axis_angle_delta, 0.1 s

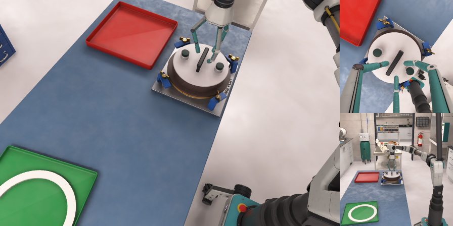R 509 -316 153, -1 1 -100, -100 -5 1, 50, tips 0 -31 200, 28 16 200, -27 15 200. Base. Camera 421 351 794, 14 -51 -85, -90 -41 10

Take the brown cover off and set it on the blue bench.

position: 0.1 -0.2 -0.3; rotation: -0.26 -0.45 -0.86 1.2; gripper: 5.0; thumb: 0.0 0.0 0.0; index: 0.0 0.0 0.0; middle: 0.0 0.0 0.0
base: 0.0 0.0 0.0
